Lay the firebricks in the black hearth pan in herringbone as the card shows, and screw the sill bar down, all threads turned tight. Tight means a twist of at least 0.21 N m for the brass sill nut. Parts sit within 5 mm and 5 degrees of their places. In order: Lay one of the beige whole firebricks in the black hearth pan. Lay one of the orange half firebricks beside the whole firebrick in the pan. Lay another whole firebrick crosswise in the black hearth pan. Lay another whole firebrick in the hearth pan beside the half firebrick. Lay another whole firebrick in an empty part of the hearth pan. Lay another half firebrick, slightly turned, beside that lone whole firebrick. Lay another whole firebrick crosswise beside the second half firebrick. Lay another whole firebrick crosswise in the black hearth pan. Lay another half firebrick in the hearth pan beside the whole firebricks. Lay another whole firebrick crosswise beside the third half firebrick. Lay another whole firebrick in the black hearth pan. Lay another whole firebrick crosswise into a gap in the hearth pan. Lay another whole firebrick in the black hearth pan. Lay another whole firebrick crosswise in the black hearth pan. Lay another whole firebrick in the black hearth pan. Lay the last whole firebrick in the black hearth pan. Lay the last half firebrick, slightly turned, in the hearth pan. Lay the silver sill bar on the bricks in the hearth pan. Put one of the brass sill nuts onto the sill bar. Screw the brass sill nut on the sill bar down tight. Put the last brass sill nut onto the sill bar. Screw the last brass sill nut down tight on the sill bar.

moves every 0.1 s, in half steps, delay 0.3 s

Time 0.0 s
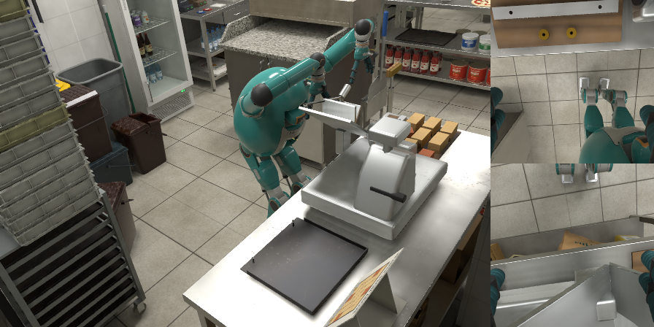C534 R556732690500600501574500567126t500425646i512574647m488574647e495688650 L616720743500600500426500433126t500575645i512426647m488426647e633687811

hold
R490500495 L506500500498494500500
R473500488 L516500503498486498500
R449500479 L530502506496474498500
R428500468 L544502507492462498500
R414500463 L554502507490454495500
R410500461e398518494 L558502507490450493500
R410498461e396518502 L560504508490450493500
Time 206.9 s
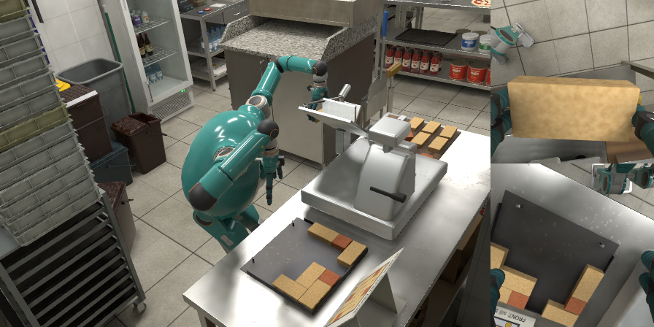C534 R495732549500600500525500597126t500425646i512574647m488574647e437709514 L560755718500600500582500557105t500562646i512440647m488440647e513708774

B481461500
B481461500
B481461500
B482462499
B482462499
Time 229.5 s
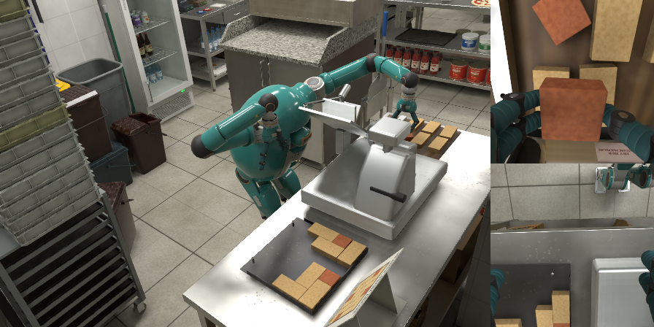C534 R500732602500600501565500576126t500425646i512574647m488574647e435709597 L653768698494599492574499433049t500533645i512467647m488467646e633713774

L443490617
L445494615
L445498615e394494592
L445502613500498502500e387502583
L447504607e386506567
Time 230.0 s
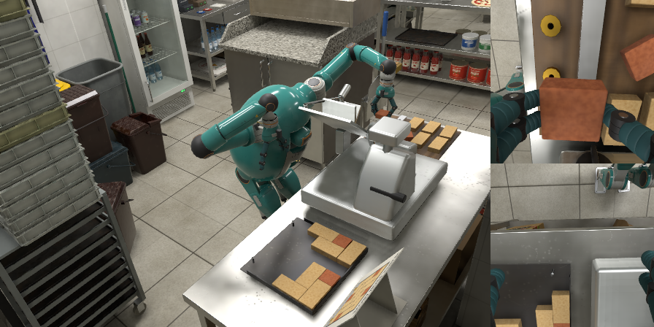C534 R500732602500600501565500576126t500425646i512574647m488574647e435709597 L637764730494599492574499433049t500533645i512467647m488467646e611708803

L459504584502500500500e407506546
L473502554
L486500525
L496500508
hold
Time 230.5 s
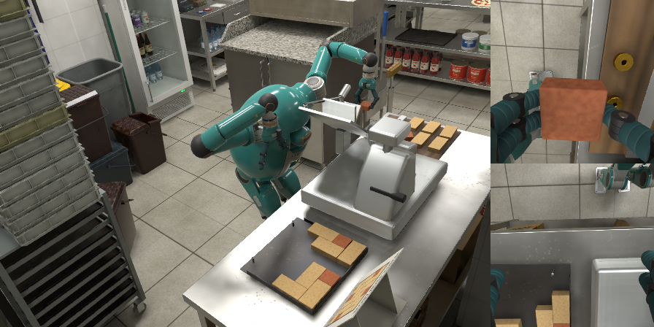C534 R500732602500600501565500576126t500425646i512574647m488574647e435708597 L625765754494599492575499434049t500533645i512467647m488467646e584709820

hold
hold
B499498500
B499495501
B499493502
B498491502
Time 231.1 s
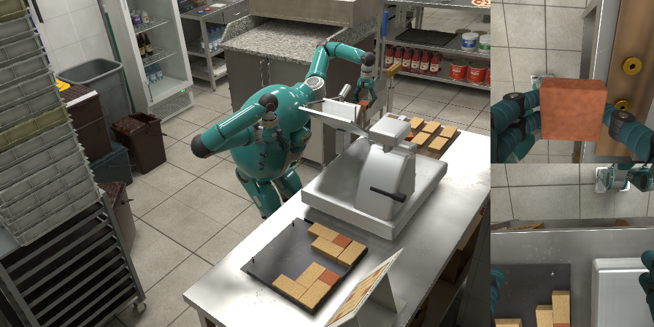C534 R500732602500600500565500576126t500425646i512574647m488574647e434708596 L624765755494600492575500434049t500533645i512467647m488467646e583709820

B497489502
B497487502
B496485503
B496483503
B496481504
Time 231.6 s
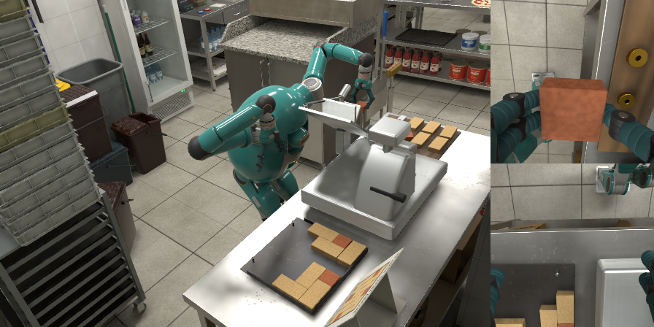C534 R496732598500600500564500577126t500425646i512574647m488574647e431708593 L619765753494600492575500434049t500533645i512467647m488467646e578709817

B495479504
B494477504
B494475504
B494473505
B494472506
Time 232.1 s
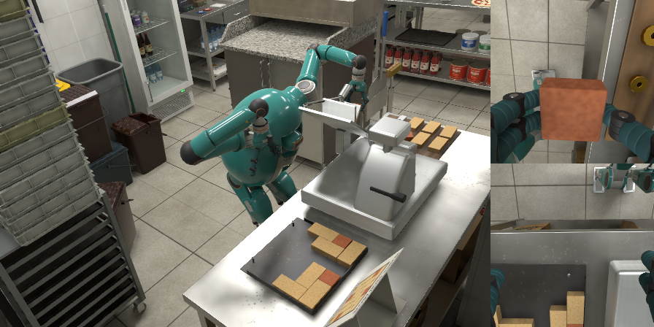C534 R489732592500600500563500578126t500425646i512574647m488574647e424708585 L610765748494600492576500435049t500533645i512467647m488467646e567709811

B493471506
B492469506
B492467506
B492466506
B492465507
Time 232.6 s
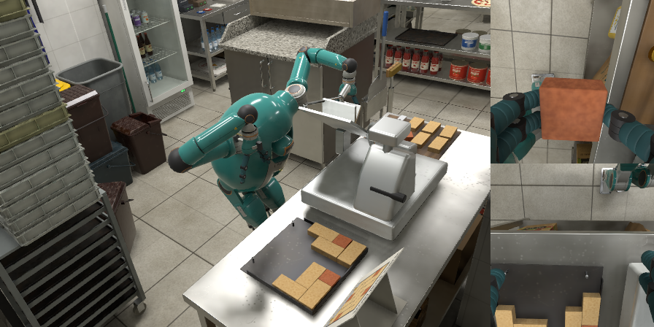C534 R479732581500600500561500579126t500425646i512574647m488574647e413708573 L596765740494600492578500437049t500533645i512467647m488467646e552709803

B492464507
B492464507
B491463507
B491462507
B491461507
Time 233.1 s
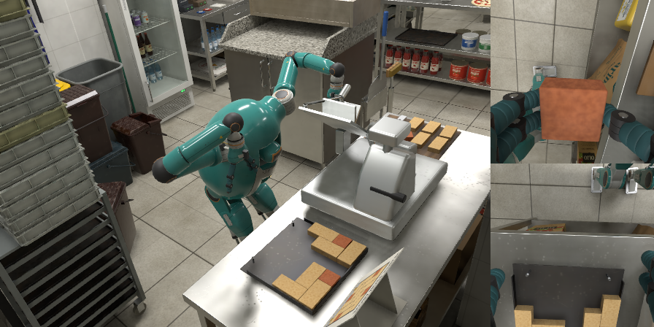C534 R466732568500600500559500581126t500425646i512574647m488574647e401708559 L579765730494600492579500439049t500533645i512467647m488467646e534709792

B491461508
B491460508
B491460508
B491460507
B490460507
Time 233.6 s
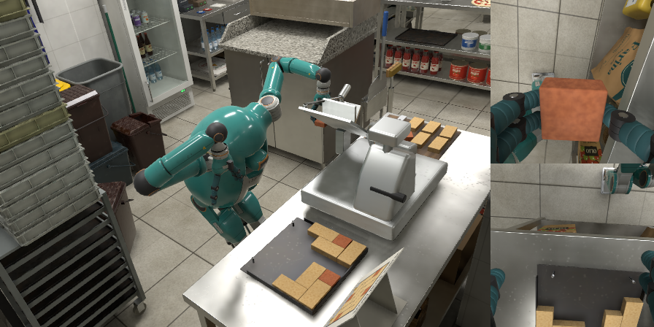C534 R453732554500600500557500582126t500425646i512574647m488574647e388708542 L561765719494600492581500441049t500533645i512467647m488467646e514709779

B490460508
B491461508
B491462507
L502500500 B491462507
B491462507
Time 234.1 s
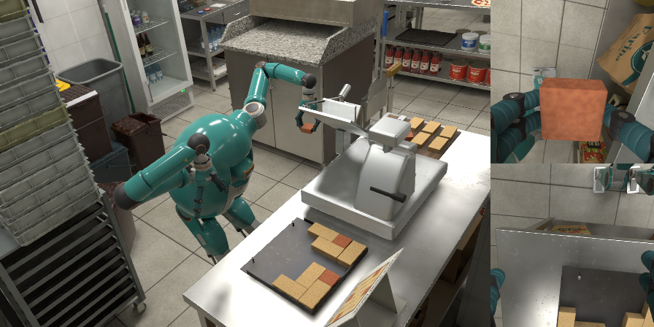C534 R439732539500600500554500584126t500425646i512574647m488574647e375708525 L542765707495600492583500444049t500533645i512467647m488467646e494709766

B492463507
B492464507
B492465507
B492466507
Lt500475493 B492468506
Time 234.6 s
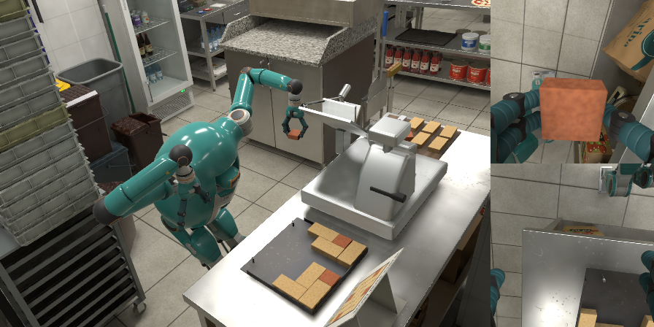C534 R427732524500600500552500585126t500425646i512574647m488574647e363708509 L526765695495600492584500446049t500533645i512467647m488467646e476709752

B492469506
B493470506
B494472505
B494474505
B494475505
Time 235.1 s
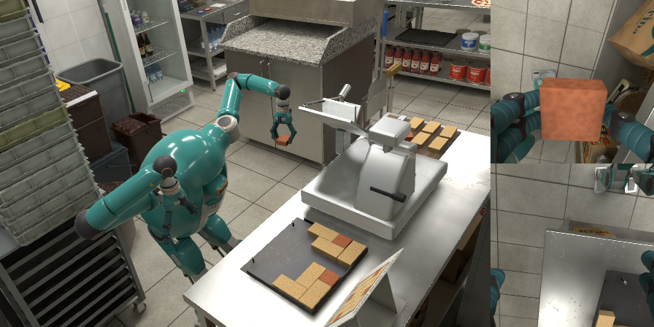C534 R417732511500600500550500587126t500425646i512574647m488574647e354708494 L512765685495600491585500448049t500533645i512467647m488467646e460709741

B494477504
B495479504
B496480504
B496482503
B496485503
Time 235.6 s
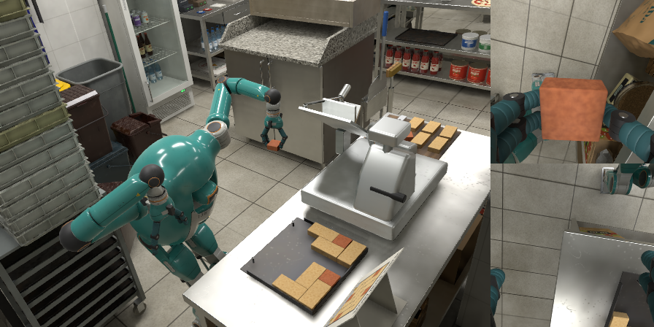C534 R409732501500600500549500587126t500425646i512574647m488574647e347708484 L501765676495600491586500450049t500533645i512467647m488467646e449709732

B497487503
B497489502
B498491501
B499494501
B499496501
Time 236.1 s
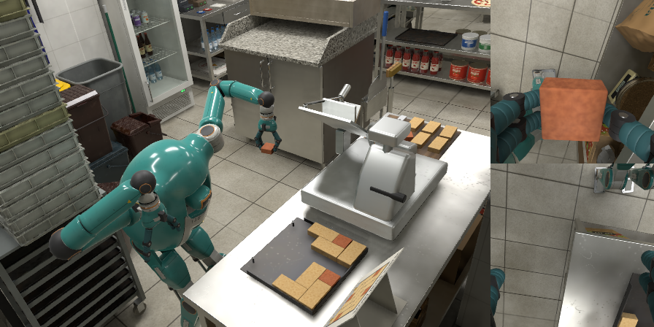C534 R405732495500600500548500588126t500425646i512574647m488574647e342708477 L495765671495600491587500450049t500533645i512467647m488467646e442709726

hold
hold
hold
hold
hold
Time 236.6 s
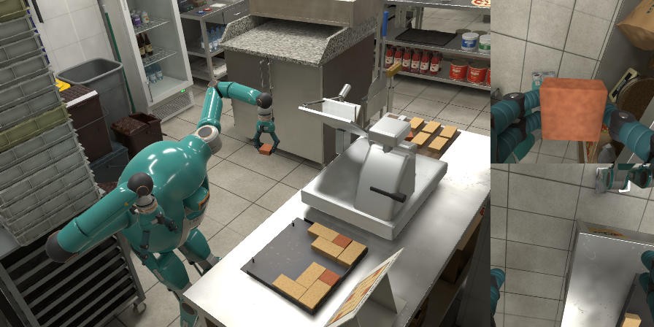C534 R404732494500600500547500588126t500425646i512574647m488574647e341708475 L493765670495600491587500451049t500533645i512467647m488467646e440709725

L500498496
L501496478
L505492454500502500500
L507488422500506500500
L510486394500506500500
L509488380500506500500
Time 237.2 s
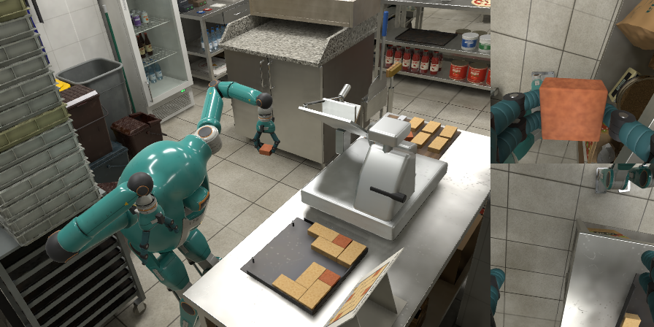C534 R404732494500600500547500588126t500425646i512574647m488574647e341708475 L494765667495600491587500450049t500533645i512467647m488467646e445709724

L506490374500506500500
L504494372500506500500
L502498372498506500500
L500500374498506500500e608504398
L498502374
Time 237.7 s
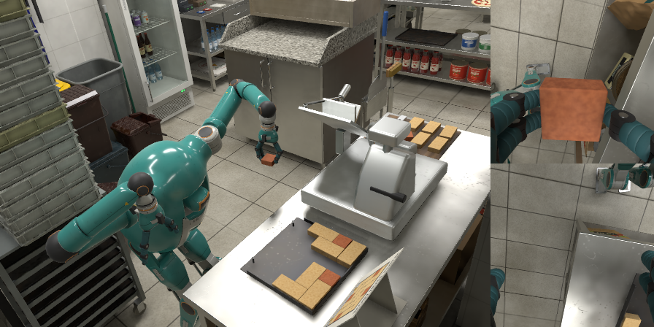C534 R404732494500600500547500588126t500425646i512574647m488574647e341708475 L496762636495600492584500445049t500533645i512467647m488467646e479708709

L498506374500504500500
L494510373498506500500
L492512373498506500500e552504373
L489514375498506500500
L487516375498506500500
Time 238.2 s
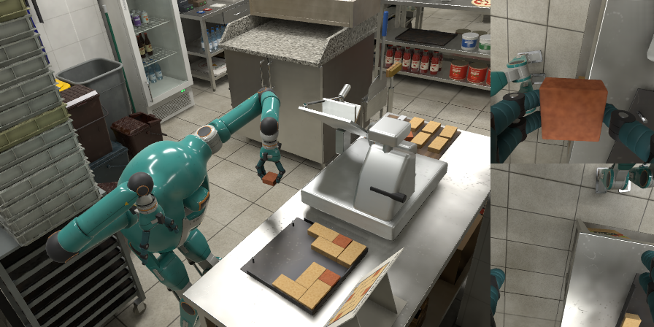C534 R404732494500600500547500588126t500425646i512574647m488574647e341709475 L495763601494600493581501441049t500533645i512467647m488467646e504710677

L487518377
L487520377498504498500
L485522377498506498500
L485524377500506500500
L485524377498504500500e471512384
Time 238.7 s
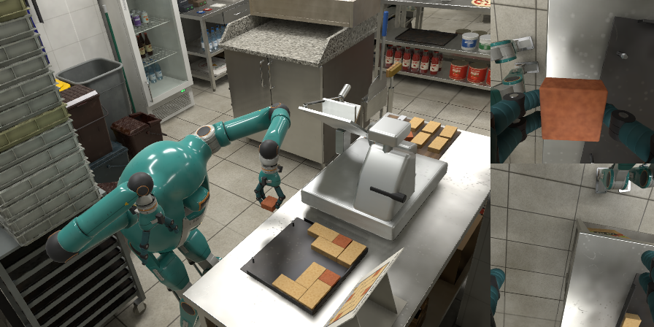C534 R404732494500600500547500588126t500425646i512574647m488574647e341708475 L492768567493600493578501438049t500533645i512467647m488467646e511713641

L483526379498504500500
L481528381498506500500
L481530383
L483528391498504498500
L487520417
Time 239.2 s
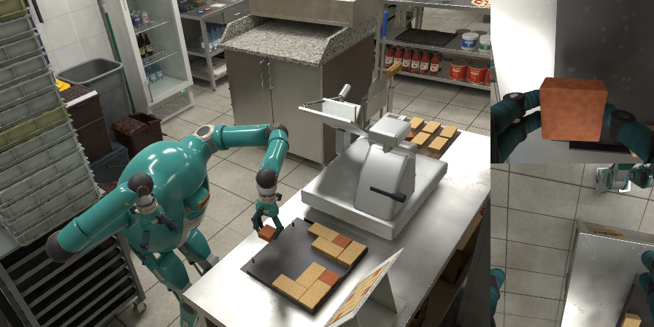C534 R404732494500600500547500588126t500425646i512574647m488574647e341709475 L487775533493600493575501434049t500533645i512467647m488467646e501718607

L493514445
L500506472
L500500492498502500500
L502498500
hold
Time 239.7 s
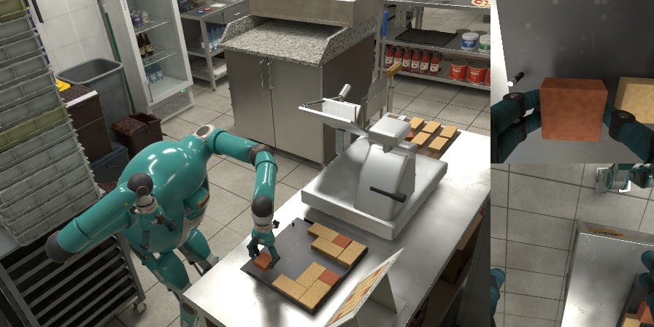C534 R404732494500600500547500588126t500425646i512574647m488574647e341709475 L483781510493600494573501432049t500533645i512467647m488467646e487723588

L500502500
L502516498
L502530498
L502538500
L500540500
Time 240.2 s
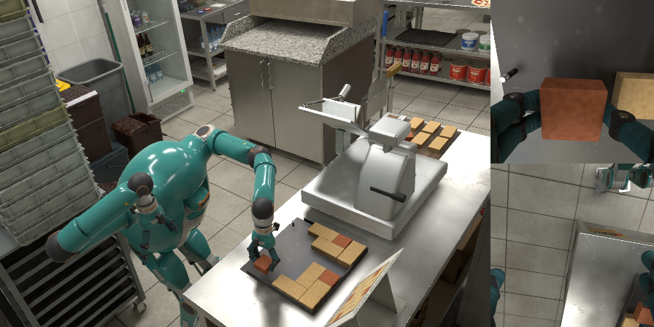C534 R404732494500600500547500588126t500425646i512574647m488574647e341709475 L483781509493600493573500432049t500533645i512467647m488467646e487724588

L496532496
L492518494t500481495i500516496m500516496
L494508494t500494499i500505499m500505499
Lt500501500i500499500m500499500
Lt500502500i500498500m500498500
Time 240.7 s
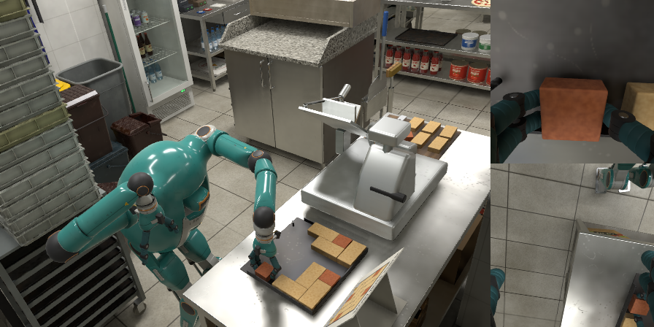C534 R404732494500600500547500588126t500425646i512574647m488574647e341709475 L483791509493599493573500432049t500533645i512467647m488467646e487728587

Lt500503500i500497500m500497500
hold
hold
Lt500501500
L502498502498500498500
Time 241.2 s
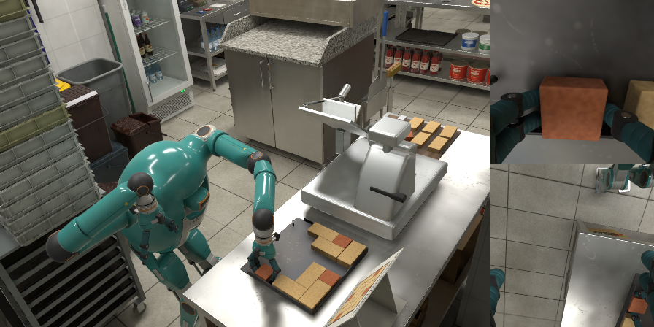C534 R404732494500600500547500588126t500425646i512574647m488574647e341709475 L482792508493599493573500431055t500536645i512464647m488464646e486729587

L500494502492500492500
L498492502487498485500
L498488504481496481500
L500486504479496479500
L502488500483498481500
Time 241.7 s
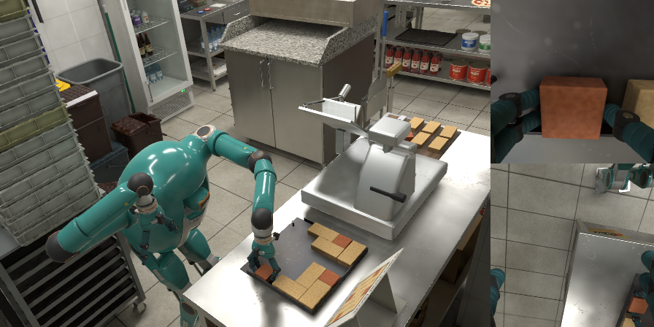C534 R404732494500600501547500588126t500425646i512574647m488574647e341709475 L482791508497599489573494432057t500537645i512463646m488464646e489727590

L506494496489498487500
L513496487494500494500
L519498483498500498500
L517500483
L513500487
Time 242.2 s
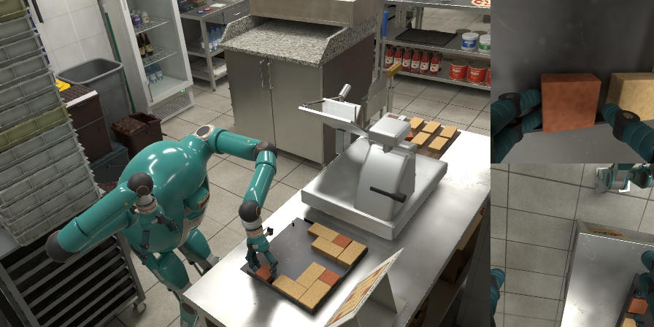C534 R404732494500600501547500588126t500425646i512574647m488574647e341709475 L483788508513596474572473436058t500538645i512463647m488463646e493723595

L508500492
hold
hold
L498478504
L495458514
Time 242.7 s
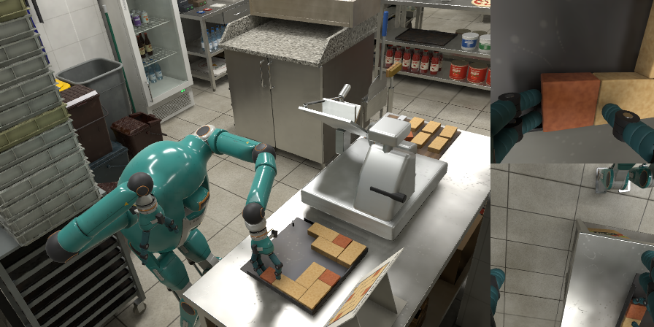C534 R404732494500600500547500588126t500425646i512574647m488574647e341709475 L487788504514596474572473436058t500538645i512463647m488463646e491724593

L503452542502500500500
L514458573504500502500t500503500i500498500m500498500
L524464600504500502500
L529470616506500502500
L529474624506500504500e546472607
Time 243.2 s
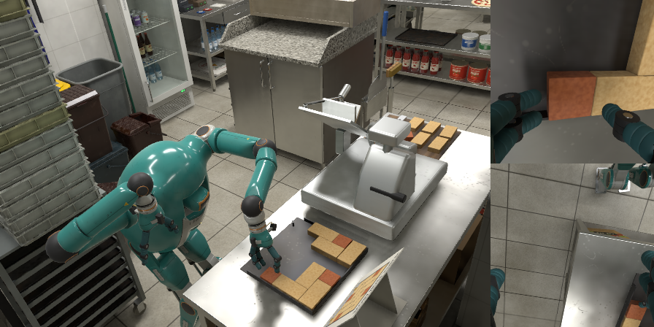C534 R404732494500600501547500588126t500425646i512574647m488574647e341709475 L487780511514596475572473436058t500538645i512463647m488463646e497717601

L526476626506498504500e537472614
L524478628508498504500
L522480628508500504500
L520480627508500504500
L518482627508500504500
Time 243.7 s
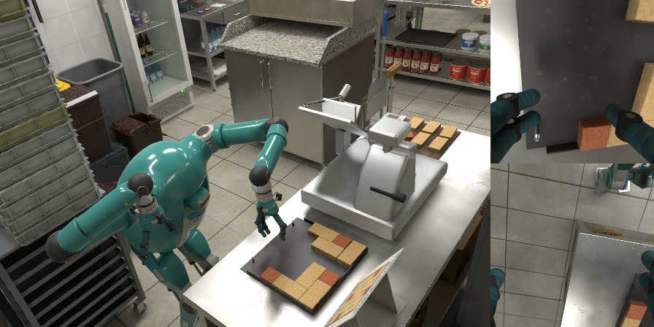C534 R404732494500600501547500588126t500425646i512574647m488574647e341709475 L495772543512597478573477436062t500540645i512461647m488461646e509710631

L516484627508500504500e489486622
L514484629508498504500
L512484629506498502500
L510490629508500504500
L506490629508500504500
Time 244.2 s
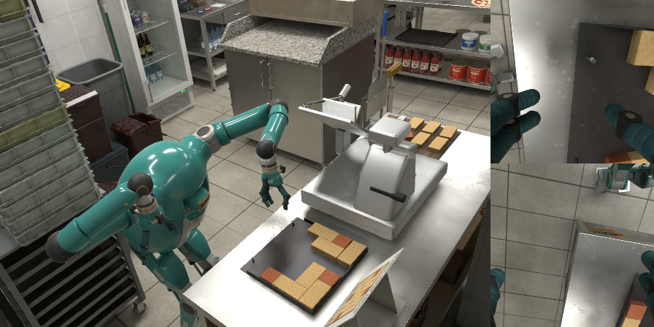C534 R404732494500600501547500588126t500425646i512574647m488574647e341708475 L500767578508598484574483435062t500540645i512461647m488461646e507707665

L504490628508500504500
L500492630508500504500
L498494628508498504500
L496496628508498504500
L492498628508500504500
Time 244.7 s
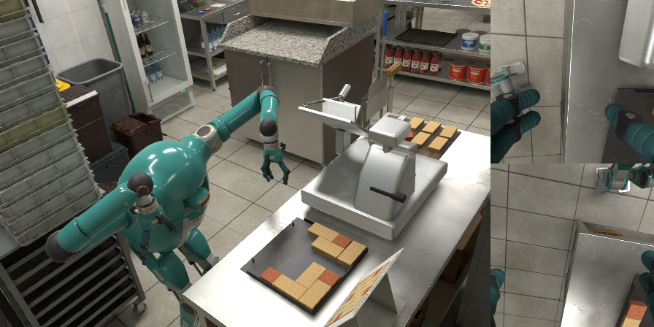C534 R404732494500600501547500588126t500425646i512574647m488574647e341708475 L502763614506599490575489434062t500540645i512461647m488461646e490708698

L488500630508500502500e387512573
L486502627506500502500e386518559
L485504623506498504500e389518547
L483504617508498504500e398514534
L486504591506500502500e423510519
